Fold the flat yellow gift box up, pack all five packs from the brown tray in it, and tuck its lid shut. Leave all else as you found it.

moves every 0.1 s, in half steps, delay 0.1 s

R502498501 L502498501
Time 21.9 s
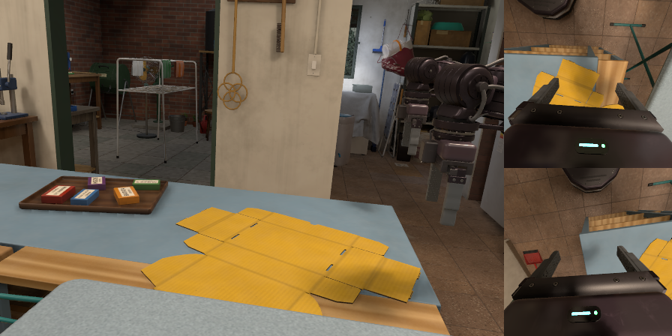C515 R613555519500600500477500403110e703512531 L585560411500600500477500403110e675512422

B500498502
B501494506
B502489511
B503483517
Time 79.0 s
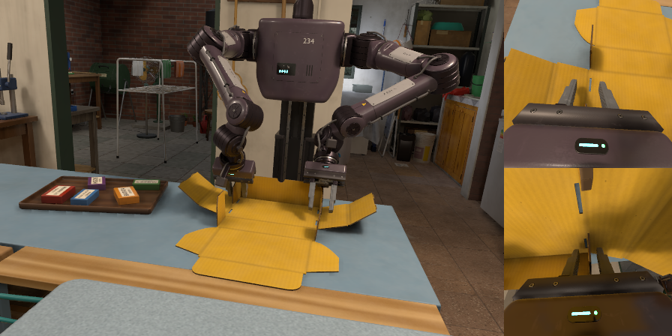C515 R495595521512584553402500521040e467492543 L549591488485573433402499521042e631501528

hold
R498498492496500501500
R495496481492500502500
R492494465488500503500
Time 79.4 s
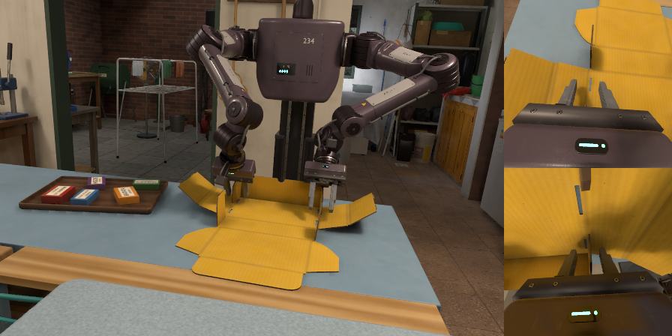C515 R494595519511586551402500521042e466491543 L549591488485572433402499521042e631501528

R488492449485500504500
R483492432480500503500
R482492422476500505500
R482494420476500505500
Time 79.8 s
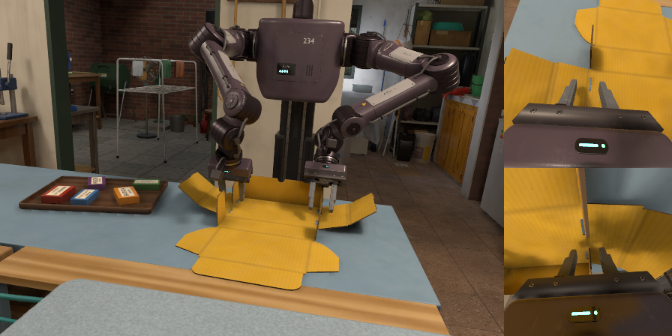C515 R491594507508592539402500522042e468489542 L549591488485572433402499521042e631501528

R482498422476500505500
R483502424476500505500
R484506428477500507500e532528497
R485506438481500505500e535532498
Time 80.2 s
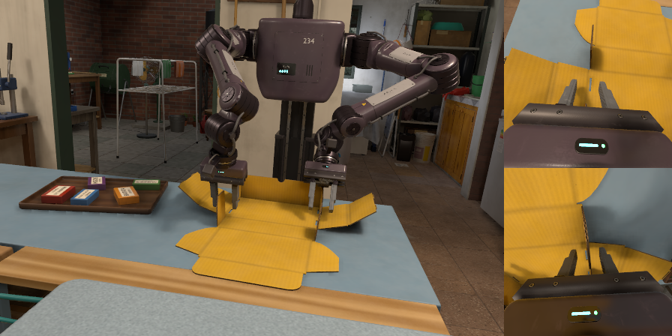C515 R487593489505597523402500522042e473490542 L549591488485572433402499521042e631501528

R487506447482500503500e529528498
R491504459486500502500e525524501
R493502475492500502500e523516502
R497500488494500502500e512512499
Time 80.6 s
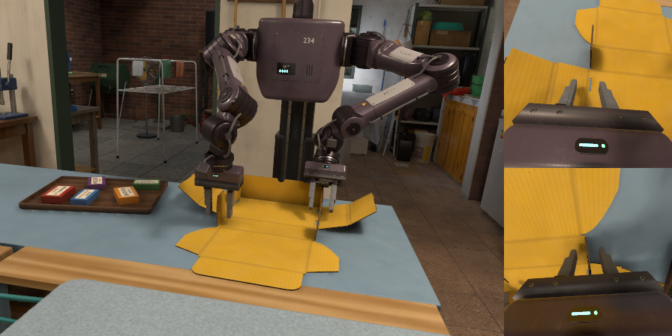C515 R484595478502599512402500522042e479496541 L549591488485572433402499521042e631501528

Re504508499
R499500504500500500500
hold
hold
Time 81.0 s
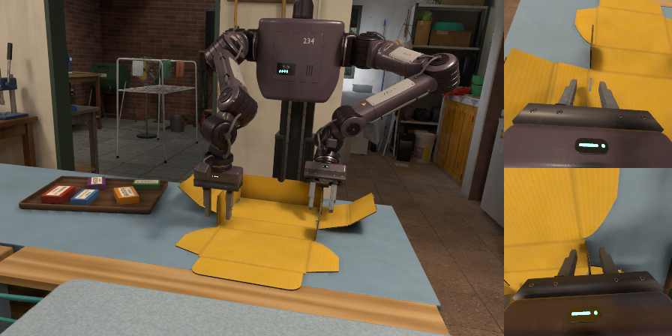C515 R484595477502599510402500522042e480497541 L549591488485572433402499521042e631501528

hold
hold
R497498505
R498498507
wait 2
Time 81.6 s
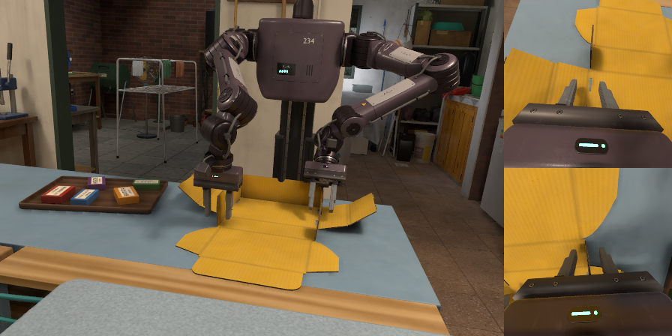C515 R484595477502599510402499521042e479497541 L549591488485572433402499521042e631501528

hold
R498500501500502500493
R496500499
R496500501
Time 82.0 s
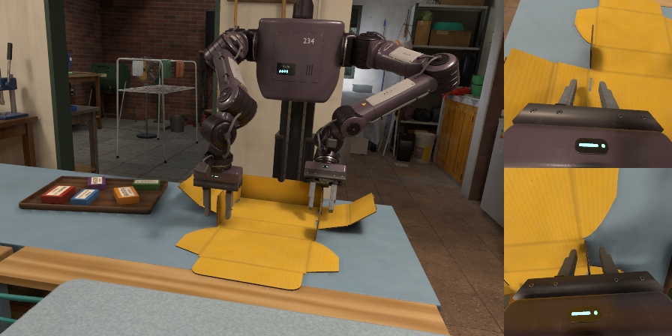C515 R483595477502599510402500522042e480497541 L549591488485572433402499521042e631501528

R499498502499500498500
R499498504499500498493
hold
R499498504500500500493
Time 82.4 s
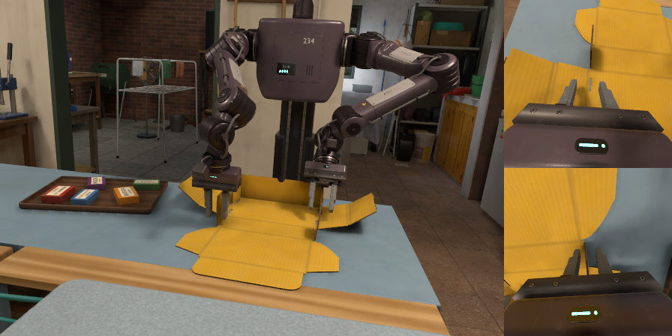C515 R483595476503599510403500522028e480497541 L549591488485572433402499521042e631501528

hold
R502500506500500500493
hold
R499498504500500500495
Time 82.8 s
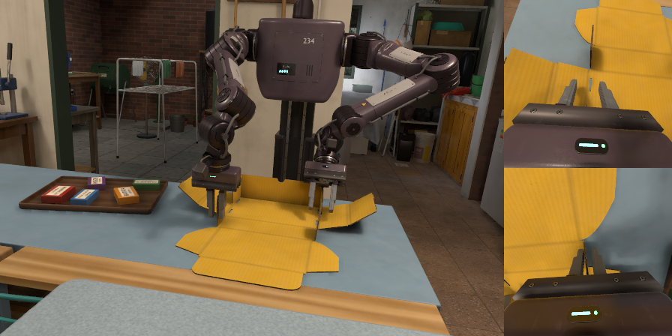C515 R483595476503599510403500522014e480497541 L549591488485572433402499521042e631501528

hold
R497498503499500502497
hold
R490498503499502502497
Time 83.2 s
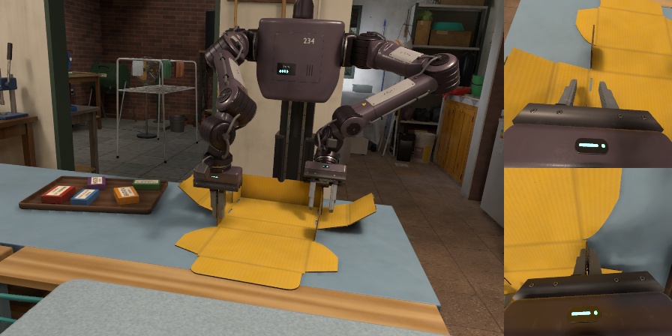C515 R484595477503599510402501522003e480497541 L549591488485572433402499520042e631501528

hold
hold
R490500503
R491498505491500505500
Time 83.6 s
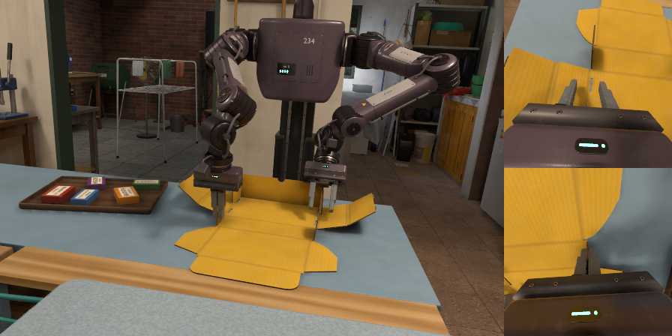C515 R484595477503599510403501523002e479497541 L549591488485572433402499520042e631501528

R491492507481500507500
R491486507471500508500
R494484508465500508500
R496482507461498509500
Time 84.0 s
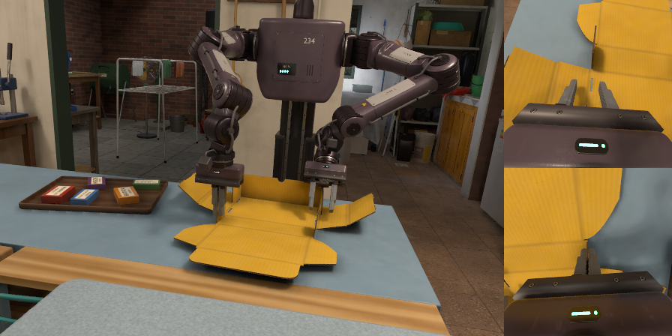C515 R484594478500600498403500523003e464491544 L549591488485572433402499520042e631501528

R498482509461498509500
R499482511461500509500
R501484510461500509500
R501486512463498508500
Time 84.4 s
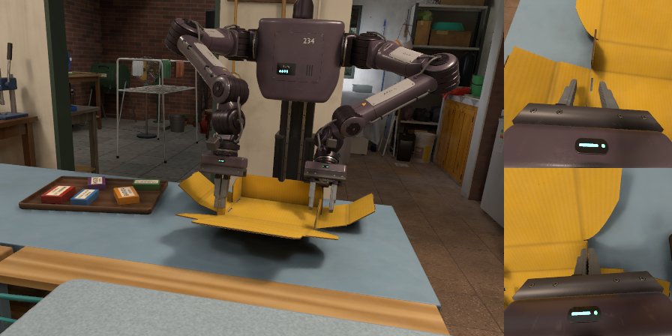C515 R484590480494596471403500523003e448486550 L549591488485572433402499521042e631501528

R502488514463498508500e475490515
R502490516463500508500e482494511
R504490515463500508500e484506509
R504492515463498508500e482520516
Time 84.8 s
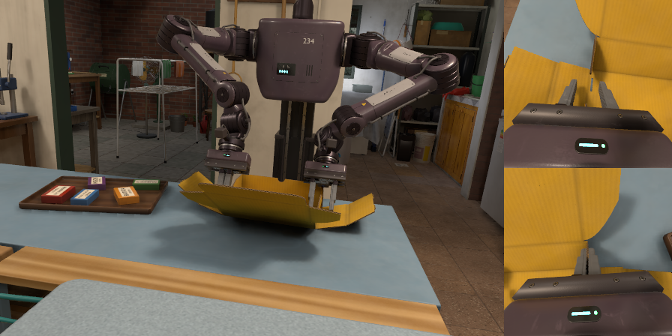C515 R485587483488584447403501523003e442484554 L549591488485572433402499521042e631501528

R505494517463498508500e482528516
R507498519463498508500
R505502519467500509500
R507510523483500505500
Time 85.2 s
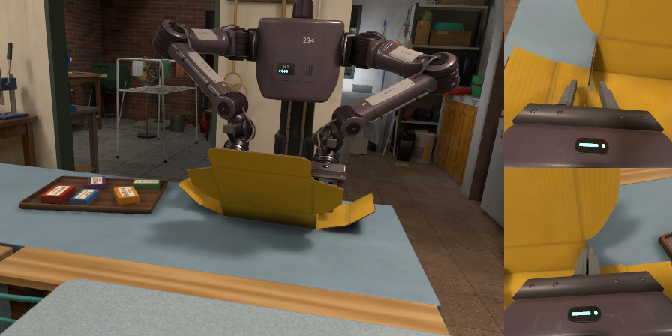C515 R486585487483564425403501523002e439488557 L549591488485572433402499521042e631501528

R508520527501500502500
R509530533512498499500
R513538538520496497500
R513544540526496495500
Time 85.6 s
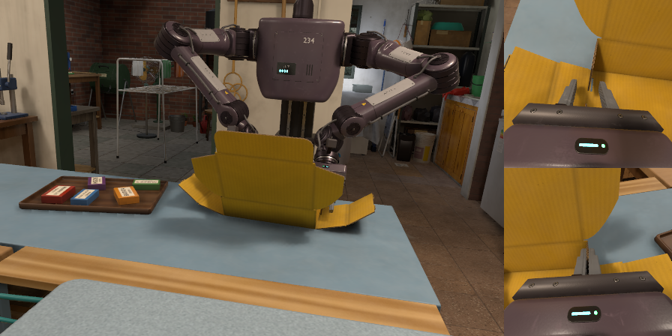C515 R486585490480557420403500524003e440489556 L549591488485572433402499521042e630501528

R513548540527496494500
R512546534527496494500
R510544528527496494500
R510544526527496494500
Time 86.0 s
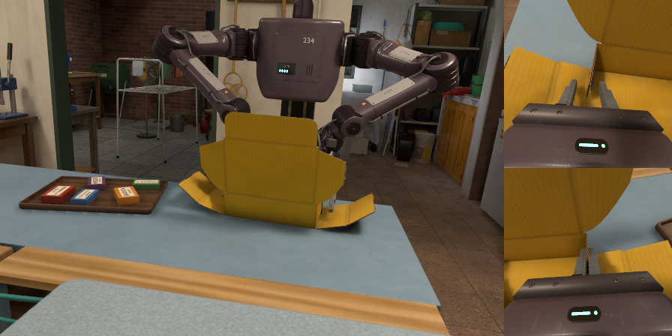C515 R488589495482565426403500524003e438492558 L549591489485573433402499521042e630501528

R510542526524496495500
hold
hold
R508530514508498498500
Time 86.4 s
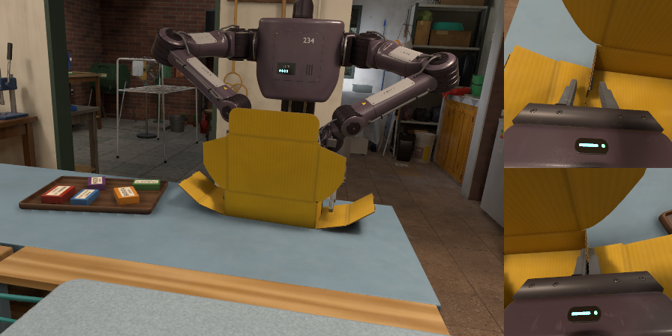C515 R488591497484573434403500524003e437493559 L549591489485573433402499522042e631501528

hold
hold
hold
L499518504489500499460
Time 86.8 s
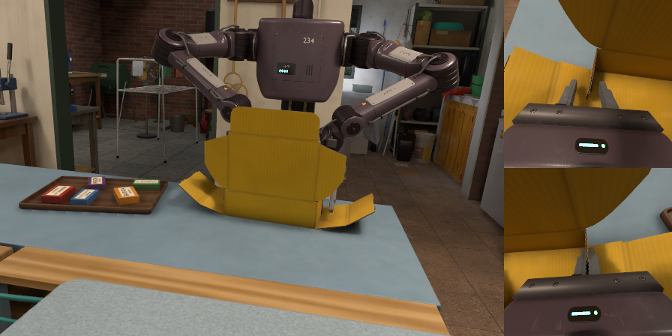C515 R488592498484574435403500524003e437494559 L549591488485573433402499521042e631501528

L499518504489500499460
L497518505490502501460
hold
L499518504
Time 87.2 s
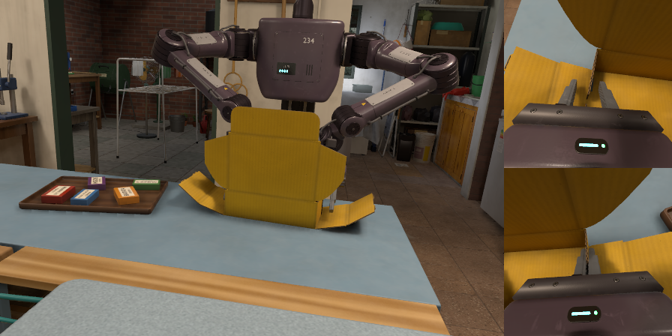C515 R488592498484574435403500524002e437494559 L549591488485572433402500521042e630501528

L499518504492500500468
hold
hold
R505522509504498499532
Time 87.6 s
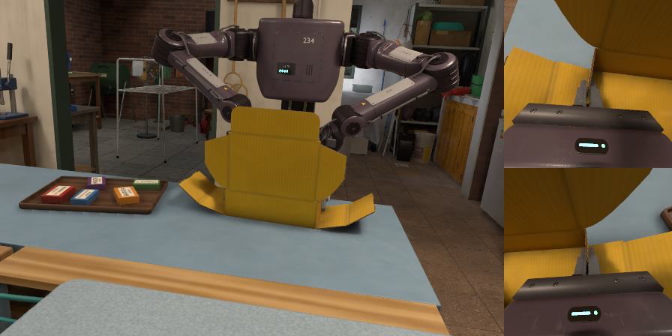C515 R488592498484574435403500524002e437494559 L548591489483573434403499523004e630501528

hold
L510518497489494499500
hold
hold
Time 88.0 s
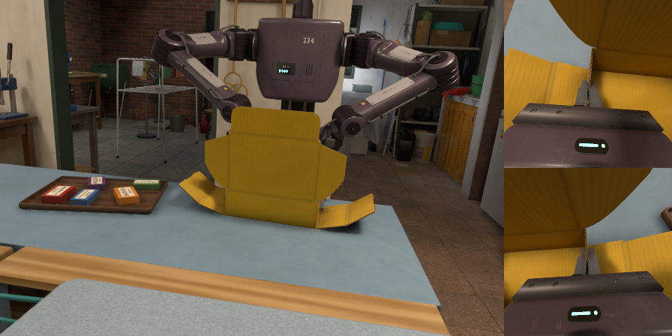C515 R489592498485575435403501524007e437494559 L548591489483573433403499524003e630500528

R502520508501498502500
hold
L510518499
R504512507496498501500
